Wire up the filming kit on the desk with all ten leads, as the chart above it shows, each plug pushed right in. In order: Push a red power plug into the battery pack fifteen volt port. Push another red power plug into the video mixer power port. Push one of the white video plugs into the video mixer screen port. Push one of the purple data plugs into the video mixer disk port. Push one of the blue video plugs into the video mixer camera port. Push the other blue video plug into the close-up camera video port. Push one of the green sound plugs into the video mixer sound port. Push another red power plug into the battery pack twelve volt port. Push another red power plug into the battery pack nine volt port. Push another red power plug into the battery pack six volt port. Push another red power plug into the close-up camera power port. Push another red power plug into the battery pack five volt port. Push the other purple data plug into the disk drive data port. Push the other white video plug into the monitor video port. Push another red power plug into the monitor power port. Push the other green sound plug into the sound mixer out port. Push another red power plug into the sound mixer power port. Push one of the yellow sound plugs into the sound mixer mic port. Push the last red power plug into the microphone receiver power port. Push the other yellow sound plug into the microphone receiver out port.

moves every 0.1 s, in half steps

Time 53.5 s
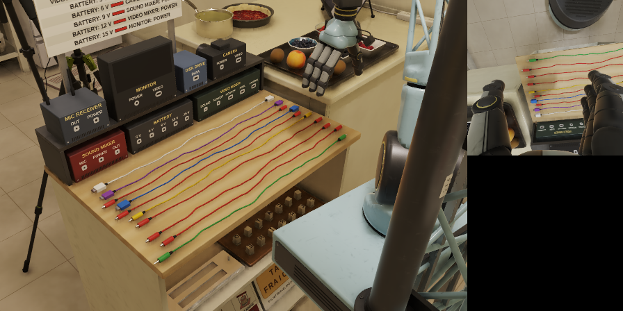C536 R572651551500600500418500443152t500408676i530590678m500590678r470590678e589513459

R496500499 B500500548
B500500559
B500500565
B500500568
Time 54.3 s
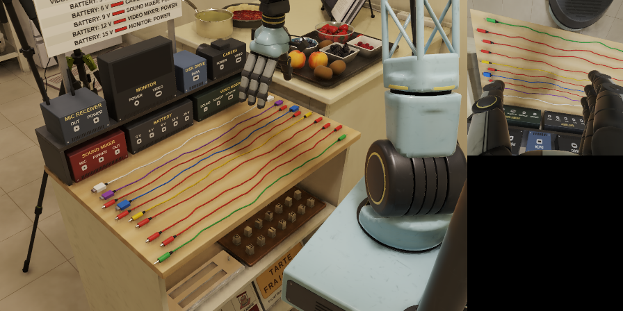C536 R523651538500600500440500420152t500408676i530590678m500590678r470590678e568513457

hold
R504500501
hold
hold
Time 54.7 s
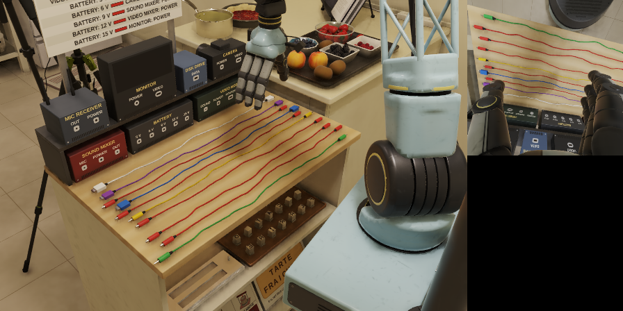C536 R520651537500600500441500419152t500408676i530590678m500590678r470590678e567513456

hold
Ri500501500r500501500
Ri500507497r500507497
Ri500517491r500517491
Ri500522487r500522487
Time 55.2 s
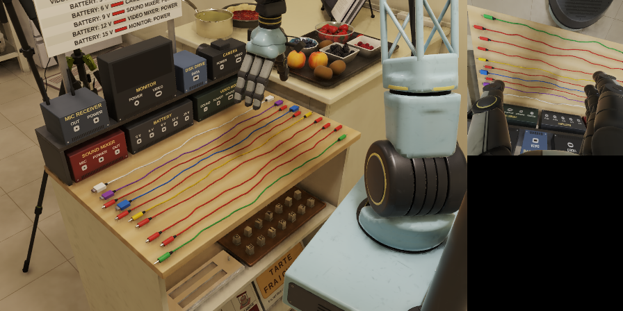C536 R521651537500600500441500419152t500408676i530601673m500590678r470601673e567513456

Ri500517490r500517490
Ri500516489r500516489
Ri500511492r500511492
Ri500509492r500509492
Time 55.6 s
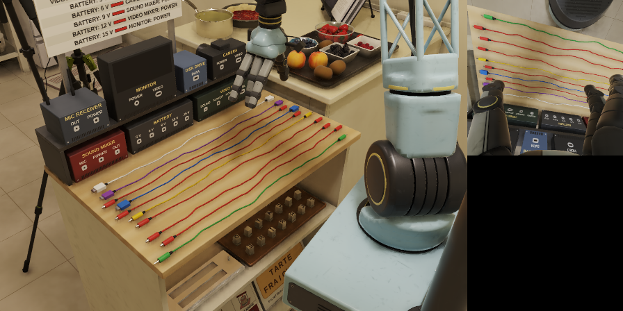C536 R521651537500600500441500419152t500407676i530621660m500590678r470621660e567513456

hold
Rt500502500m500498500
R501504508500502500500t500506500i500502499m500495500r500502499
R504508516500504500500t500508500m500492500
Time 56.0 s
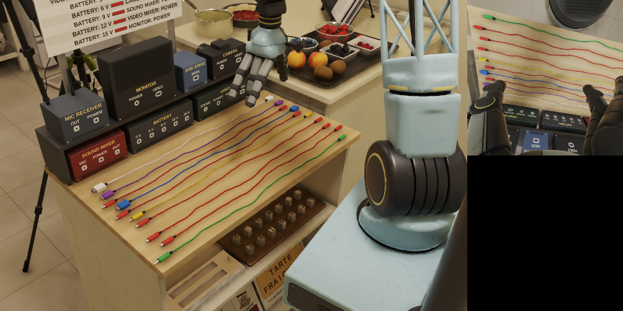C536 R521651537500600500441500419152t500410676i530625656m500587678r470625656e567513457

R506512523500508500500t500510500m500490500
R507512525501514502500t500510499m500490499
R508512529501520502500t500509499m500490499
R509514531501522502500t500507500m500490500
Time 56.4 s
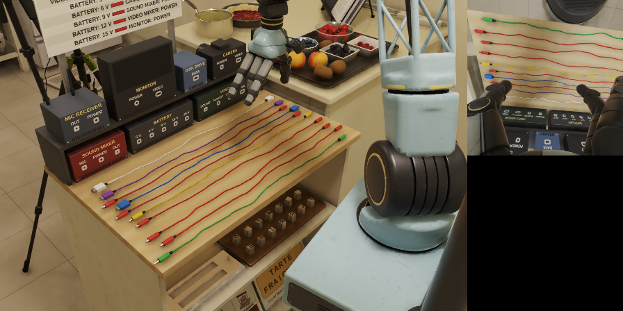C536 R522654543499600500432499426126t500423676i530625657m500572678r470625657e567516461

R510516533501522502500t500506500m500490500
R509514531501522504500t500507500m500489500
R508514529503522503500t500507500m500489500
R509514531503522501500t500508499m500489500
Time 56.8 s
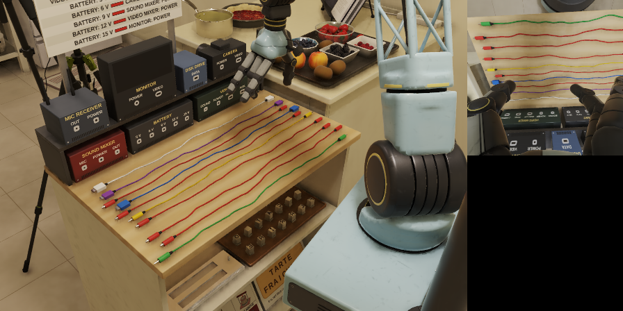C536 R524657550497600501421498438105t500431676i530625657m500559678r470625657e567518465

R508514529501522502500t500508499m500489500
R508512527501522502500t500508500m500489500
R510514526503524503500t500509500m500489495
R508512527503524503500t500509500m500488489
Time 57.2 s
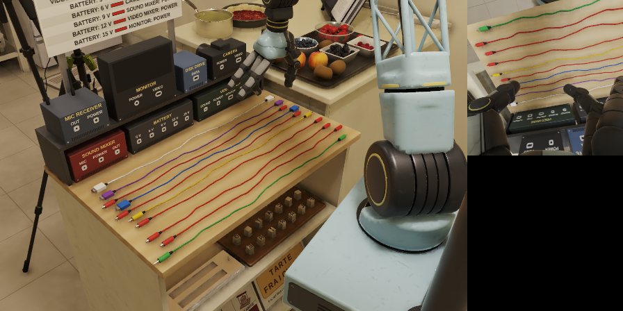C536 R526660556496600502412497452081t500440676i530625657m500544675r470625657e566520469

R508512527503522501500t500510500m500489485
R508512527501522502500t500509500m500490487
R507514525503522501500t500509497m500491493
R509512524503522501500t500510491m500490497
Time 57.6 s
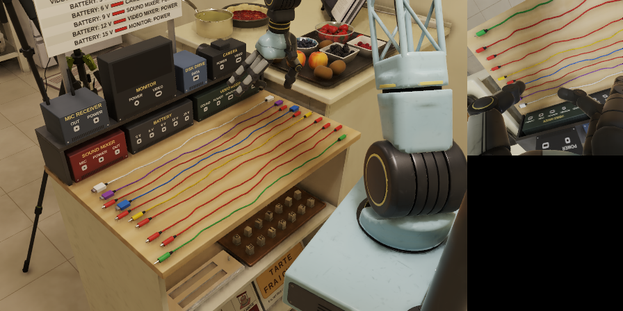C536 R527663561495600504406497467057t500451674i530625657m500531660r470625657e565523473

R509512524503522501500t500511487m500490500
R507512525503522503500t500511485m500489500
R505512526503522501500t500510490m500495500
R507510525503522501500t500508495m500494500
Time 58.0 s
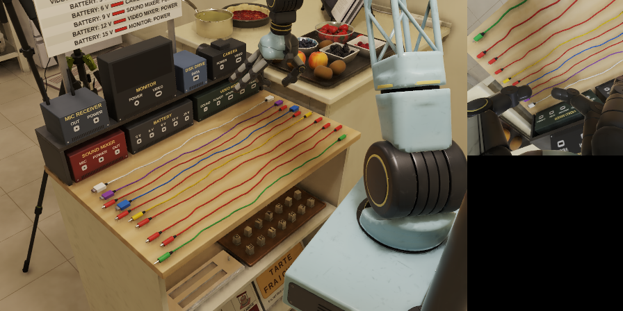C536 R528665566495600506402496482032t500466658i530625657m500521660r470625657e564525476

R507512525503522501500t500507499m500497500
R509514524503522501500t500506500
R509512524503522501500t500505501
R506512523503522501500t500506500
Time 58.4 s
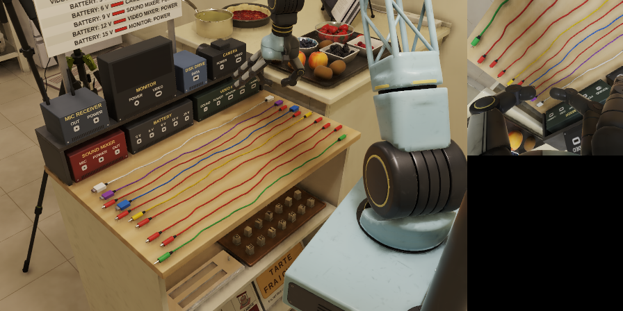C536 R530667571495600508400495496023t500472658i530625657m500518660r470625657e562527479

R510512522503522501500t500506500
R510512522503522501500t500505500
R511512524503522501500t500505500
R512512521504522501500t500501499i500499501m500497499r500499501
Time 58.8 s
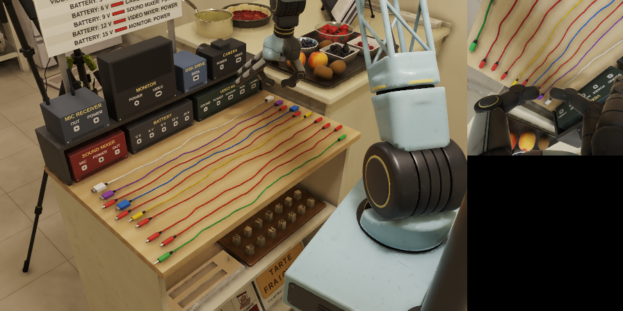C536 R532670576495599510401494514016t500478658i530625657m500518660r470625657e560530482

R511512519504522501500t500502498i500496503m500494497r500496503
R513512519503522501500t500500499i500499500m500500499r500499500
R515512518503524501500t500502501i500501499m500502501r500501499
R516514520503524501500t500501501
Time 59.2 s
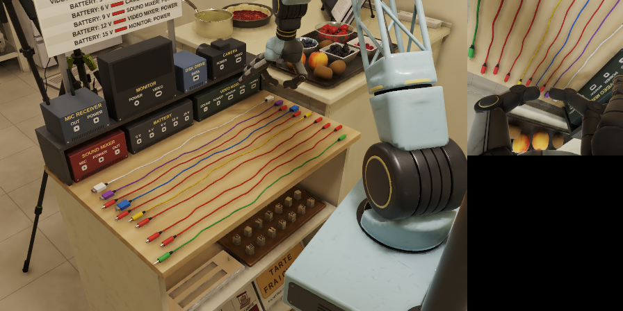C536 R535673580497599512405493530014t500479658i530624657m500517660r470624657e558532484

R515512518504522499500
R515512518504522499500
R515514518502522499500
R516516520503522501500
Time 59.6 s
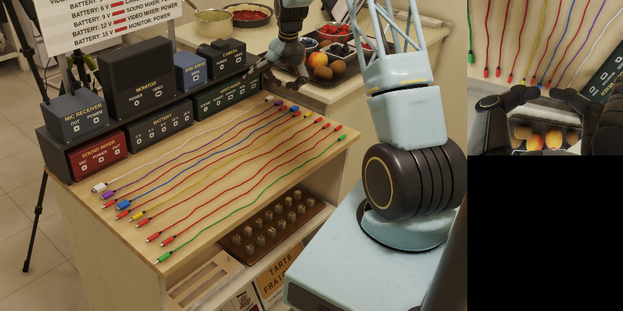C536 R538676584499599514411493545014t500480658i530625657m500517660r470625657e556534486

R515516522503522501500
R511514526504522499500
R508514529504522499500
R507518530504522499500
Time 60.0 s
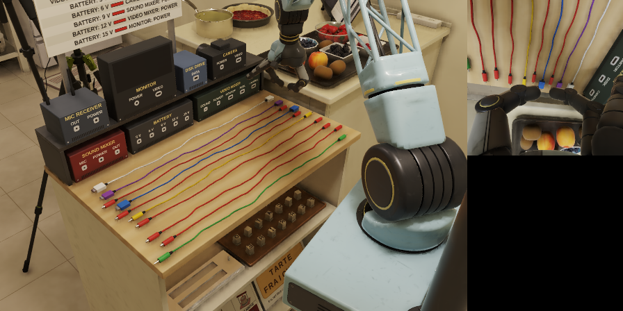C536 R540679589501599516418492557014t500480658i530624657m500517660r470624657e553538489

R507518536504522499500
R501518538502522499500
R494516543502518499500
R488514538502514499500
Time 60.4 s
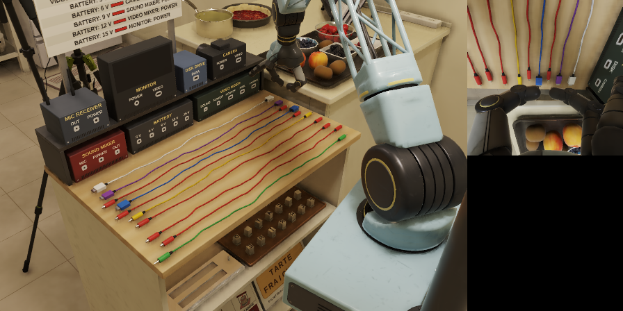C536 R540683598504599517429491569014t500480658i530624657m500517660r470624657e549544494

R488512532
R493510522502504499500
R499508515
hold
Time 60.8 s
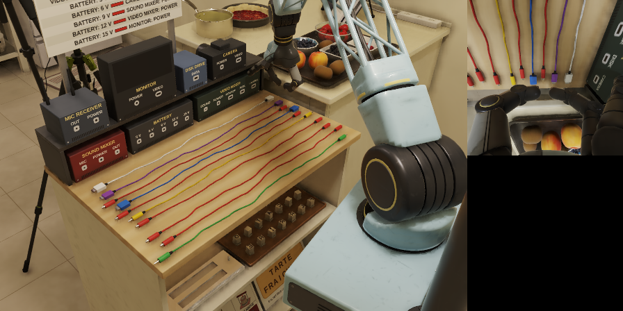C536 R539685602505598517431491572014t500480658i530624657m500517660r470624657e546549497

R499502503
hold
R500500500
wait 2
R499514498
R497532499
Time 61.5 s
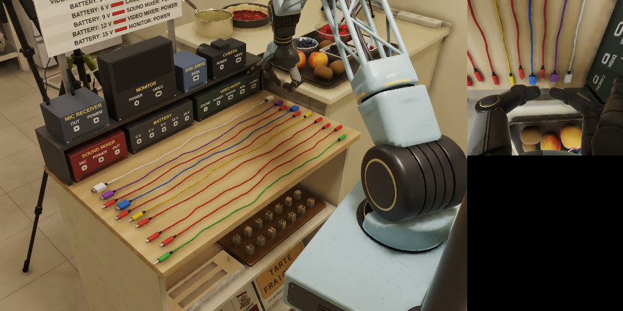C536 R539685603505598517431491571014t500480658i530624657m500517660r470624657e546549498

R495560498
R493578498500498500500
R494580496
R497566497
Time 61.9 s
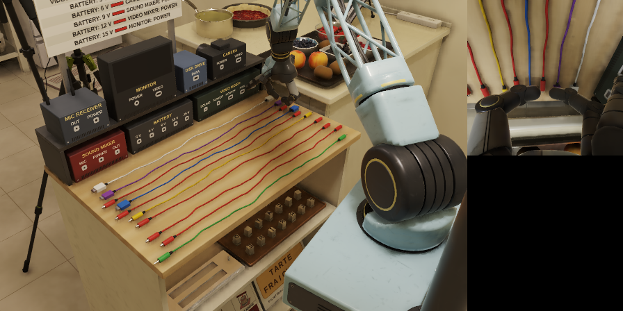C536 R537700602505598517430491571014t500480658i530624657m500517660r470624657e544557503

R499548498503500501500
R499536498
R500524500
R499516498
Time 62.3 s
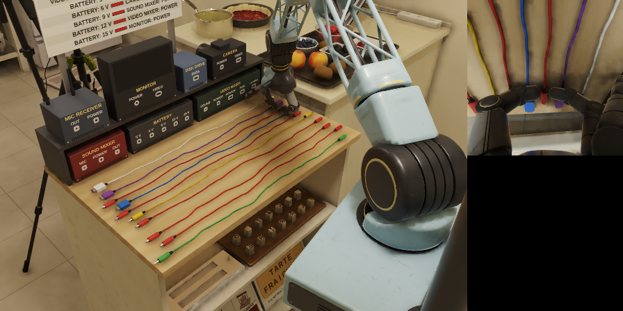C536 R537708602505598518430490571014t500480658i530624657m500517660r470624657e544561506

R499508498
R498506501
R498506501
hold
Rt500500501
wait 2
R501504502
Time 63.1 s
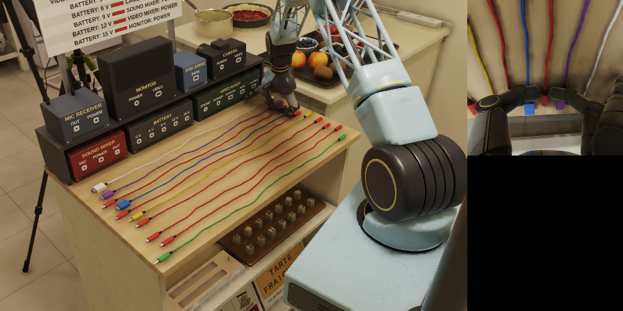C536 R538709602505598518430491571014t500480657i530624657m500517660r470624657e544561506

R501504504t500501501m500498500
Rt500505501m500495500
Rm500495500
Rm500495500
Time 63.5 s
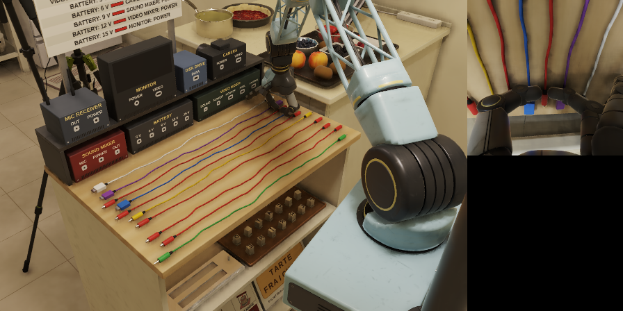C536 R538709602505598518430491571009t500482657i530624657m500514660r470624657e544562506

Rt500504501m500495500
Rm500495500
Rt500501499m500497498
Rt500505497i500495504m500491494r500495504
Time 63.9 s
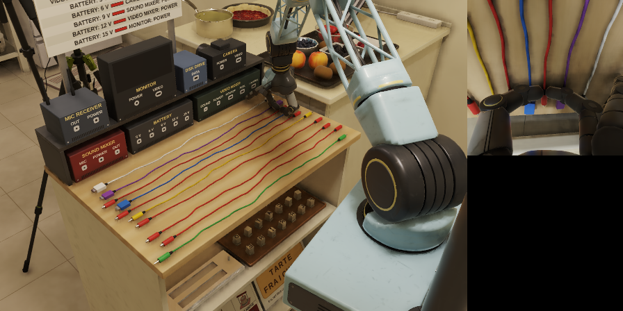C536 R538709602505598518430491571003t500485658i530624657m500511661r470624657e544562506

Rt500508495i500493506m500486491r500493506
Rt500509495i500493506m500485491r500493506
R498502501i500492506r500492506
R498496501i500492506m500487493r500492506
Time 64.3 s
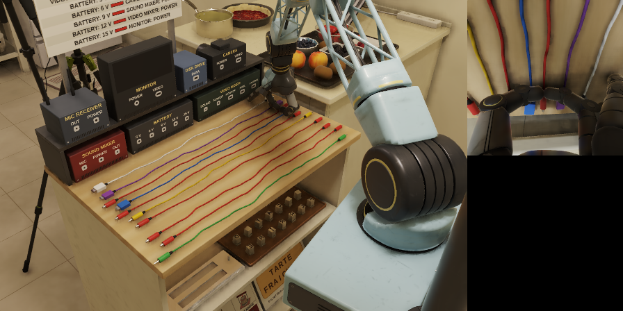C536 R538709602505598518430491571000t500486656i530616664m500508659r470616664e544562506

R500488500i500492506r500492506
R499478498i500492505r500492505
R498470494t500506498i500492505m500491495r500492505
R493458486t500504499i500493504m500495497r500493504
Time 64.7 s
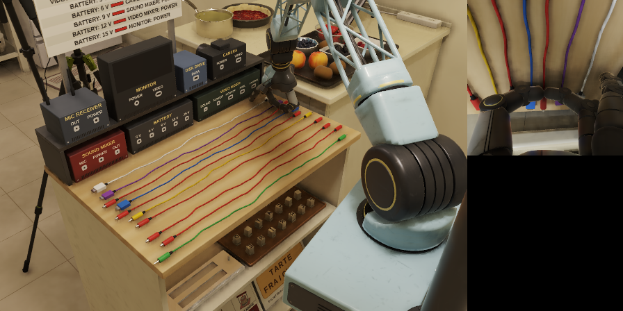C536 R538705602504598518430490571000t500486657i530606671m500507659r470606671e544559504

R491452480i500493504r500493504
R492452479m500494497
R494462483i500496502r500496502
R496476489
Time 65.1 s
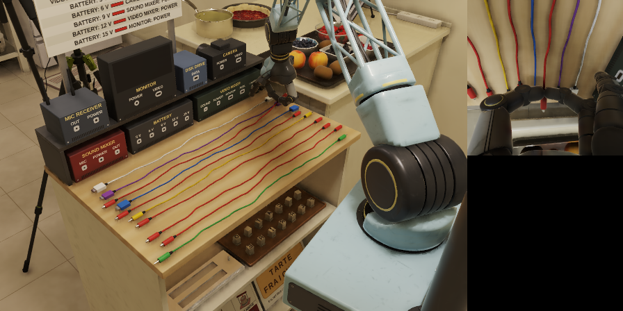C536 R536696598504598518430490571000t500487657i530600675m500508660r470600675e544552499

R495486493
R499494496i500498501r500498501
hold
hold
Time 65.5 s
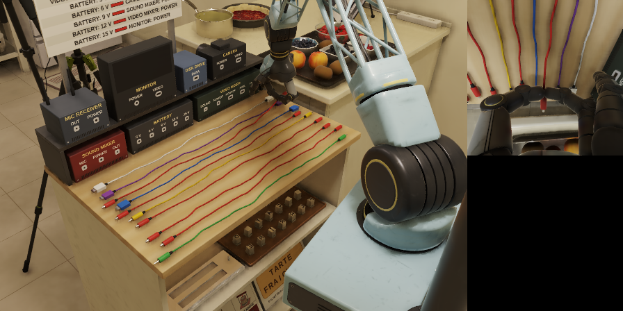C536 R536694597504598518430490571000t500487658i530598675m500508660r470598675e544550498

hold
R504486494500498500500
R510472488500494500500
R522458473498486501500
R527454464498476501500
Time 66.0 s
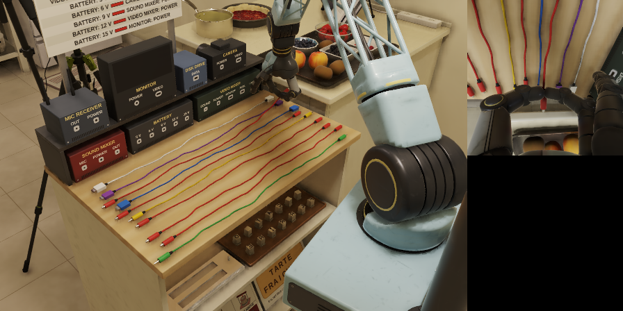C536 R538690594504598518427490567000t500487658i530597676m500508660r470597676e547546495

R520446467498468501500t500505498m500492496
R505442473496464499500t500506497m500491495
R492446479496462499500t500507497m500489494
R487452481496462499500t500508496m500488493
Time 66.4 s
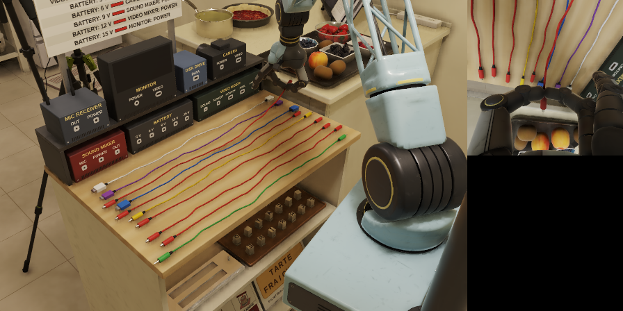C536 R540679588500599517412491547000t500487658i530597676m500508660r470597676e556537489

R480454480496462501500t500509495m500486491
R473458478496462501500i500499500m500485491
R467464480497462499500
R463472480497462499500i500499500
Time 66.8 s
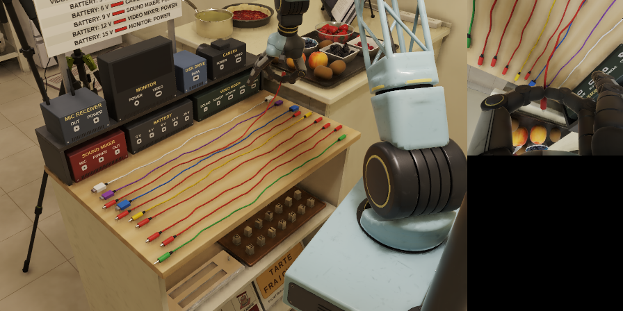C536 R535670584495599515403492522000t500487658i530596676m500508660r470597676e561532484

R458478479497462499500
R458482477496462499500
R456488478496462501500
R453494477498462501500
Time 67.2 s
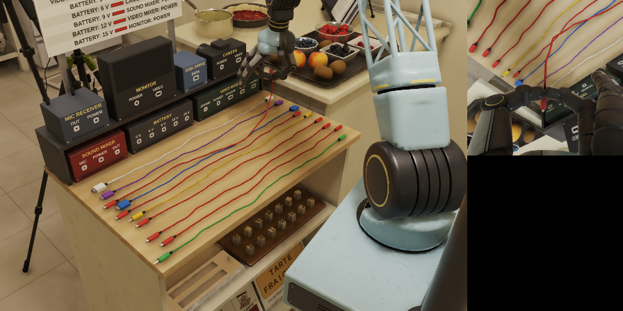C536 R526666579492599511400493495000t500487658i530596676m500508660r470597676e562530483

R451498477497462499500
R449500478497462499500
R451506477497462499500
R455508476497462499500
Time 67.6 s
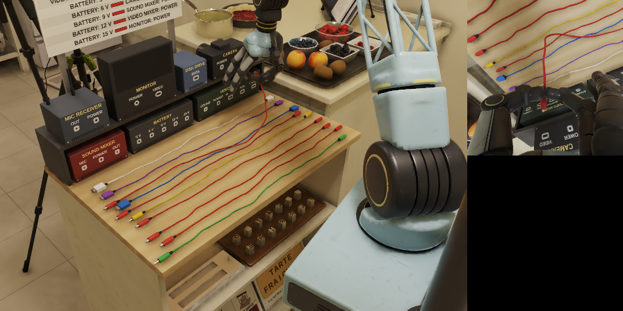C536 R516666574491599508405494468000t500487658i530596676m500508660r470597676e562531483

R452512473497462499500
R450514474497464499500
R452518473499462498500
R451522471500462500500
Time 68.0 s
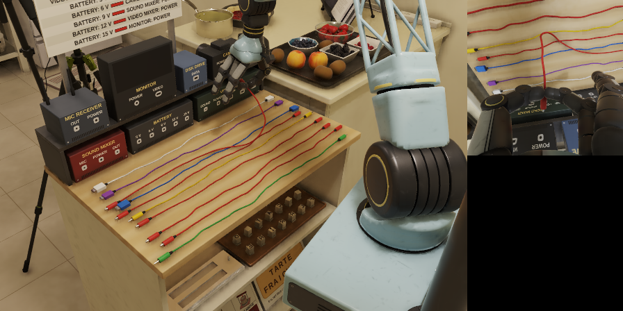C536 R507669570491599504415494447000t500487658i530596676m500508660r470597676e560533485

R446530469500466500500
R436538466499472498500
R426548465499484498500
R417556466500494500500t500508495i500499500m500487492r500499500
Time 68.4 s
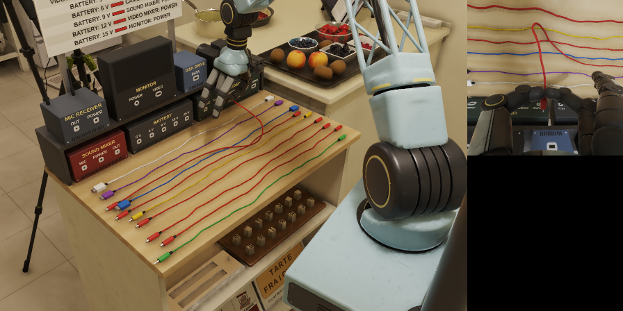C536 R493677562491600502430495429000t500487658i530596676m500508660r470597676e555536488

R418566473t500505497i500498501m500491495
R423570481m500492495r500499500
R438572493t500506497m500490495r500498500
R453566505t500507496m500489493
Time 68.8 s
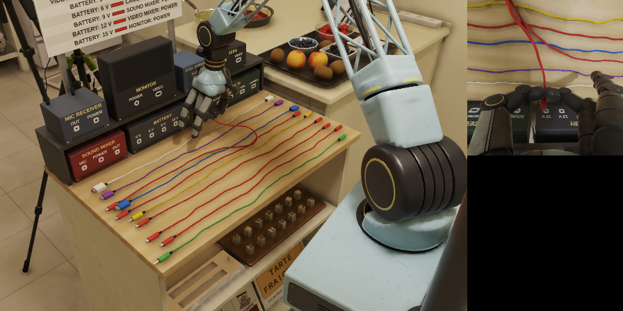C536 R478691558491600501430495428000t500487658i530594677m500508661r470595676e543545493

R467552510i500501500m500488493
R479538512t500509495m500486491
R488524509m500485490
R494514507t500507496i500499500m500489493
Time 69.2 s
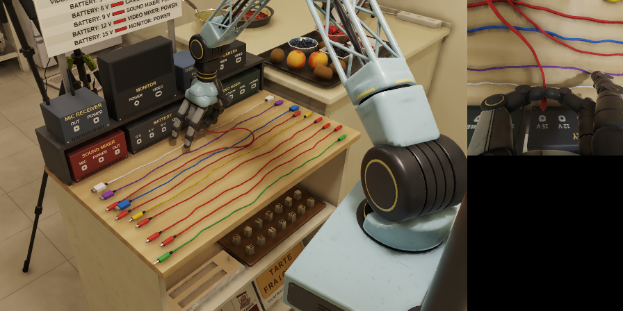C536 R473700560491600501430495429000t500487658i530595677m500508661r470594676e538552497

R495506504t500504498m500492496r500500501
hold
hold
Rt500505497
hold
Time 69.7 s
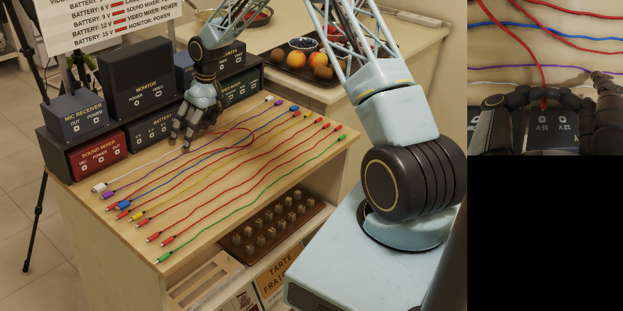C536 R472700560491600502430495429000t500487658i530594677m500508661r470594677e538553498

hold
R496500506
R490502512
R485502518
R483502519
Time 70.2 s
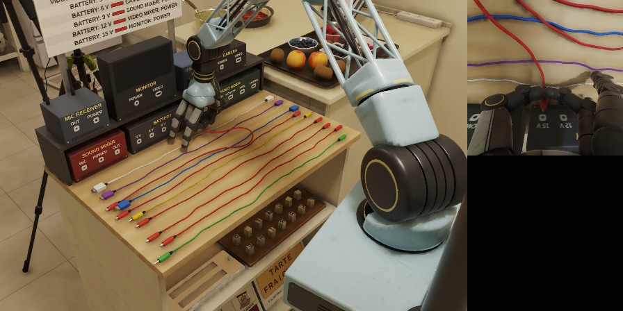C536 R470701562491600502430495429000t500487658i530594677m500508661r470594677e537555499

R487500516
R488500513
R490504512
R491506510
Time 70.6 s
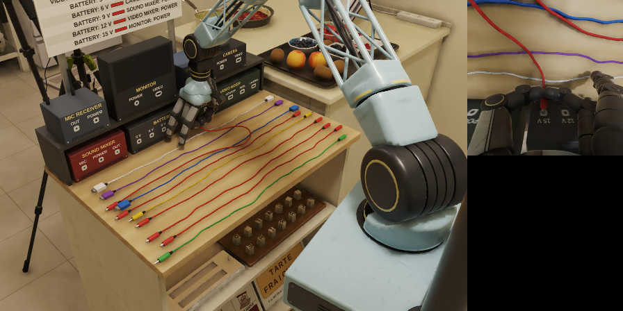C536 R468701565491600502430495429000t500487658i530594677m500508661r470594677e535557500

R492506507
R494500507
R495496504503498501500
R498494501
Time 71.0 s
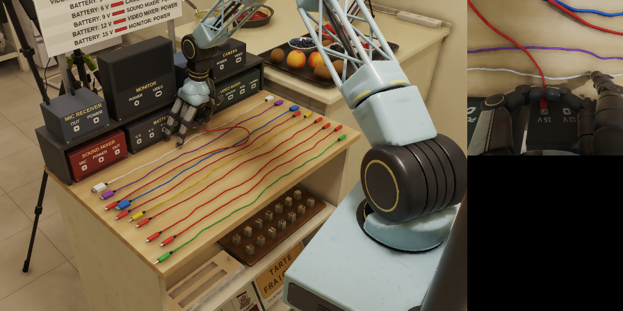C536 R466702567491600502431495428000t500487658i530594677m500508661r470594677e535559501

R500492500503498503500
R498490501503498503500
R498490501503496503500
R498490501503496503500
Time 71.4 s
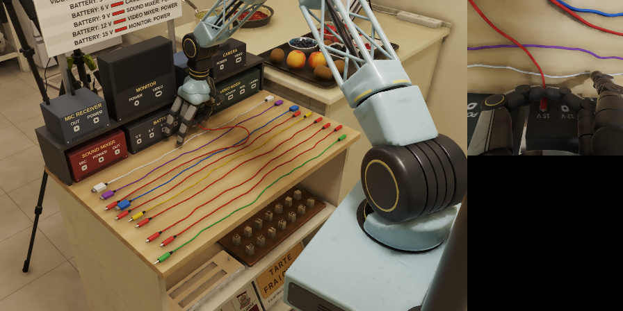C536 R466700567489599504432495427000t500487658i530594677m500508661r470594677e536557500

Rt500506497i500501500m500491495r500501499
Rt500507496m500489493
R498500501m500488493
Rt500508495m500487492
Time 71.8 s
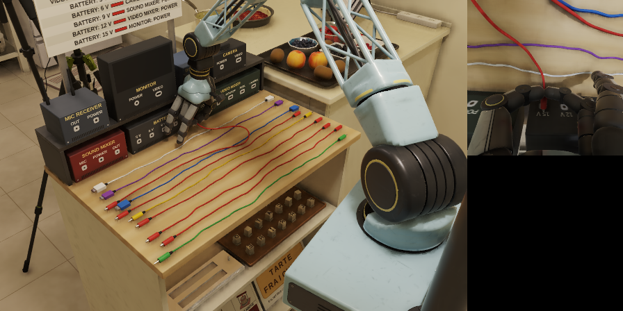C536 R466699567488599505433495426000t500487658i530595677m500508661r470595676e537556500

Rt500510494m500485490
R503498497
R510500488
R520502478497504497500t500508495m500487492r500499500
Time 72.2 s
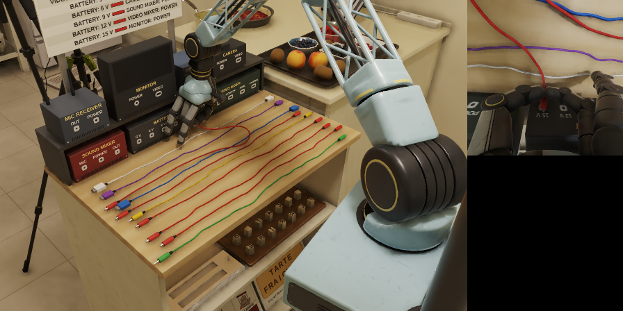C536 R467699565488599505433495426000t500487658i530595677m500508661r470595676e537555499

R526506473493506494500t500506497i500499500m500491495
R523506477493504494500t500505497m500492495
R519506482
R512502487
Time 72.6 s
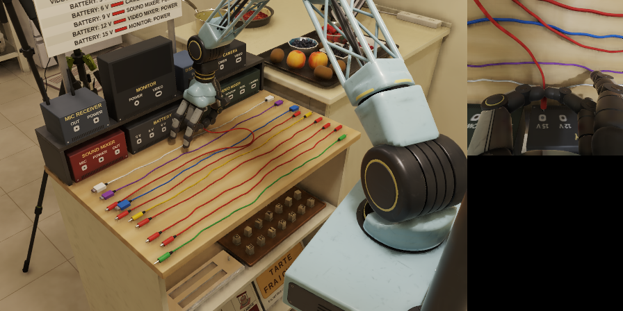C536 R472700561491600502431495428000t500487658i530594677m500508661r470594676e538554498

hold
R501500497
hold
hold
hold
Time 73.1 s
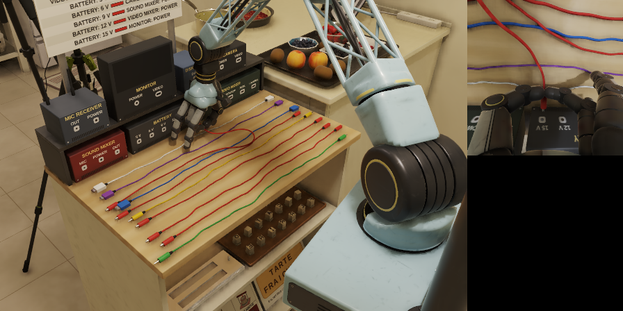C536 R472700560491600502431495428000t500487658i530594677m500508661r470594676e538553498

R496500506
R491500512
R487500516
R487498516
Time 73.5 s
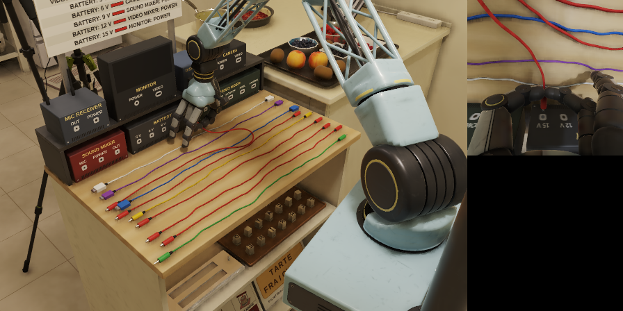C536 R470700562491600501431495428000t500487658i530594677m500508661r470594676e537555499

R488498513
R491500512
R490506512
R486510514e485516505
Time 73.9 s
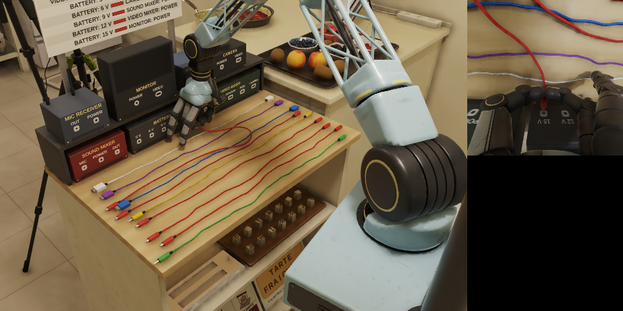C536 R469701565491600501431495428000t500487658i530594677m500508661r470594676e536557500

R487508511e486512503
R490504508e492506501
R495496504503500503500
R498496501503498503500
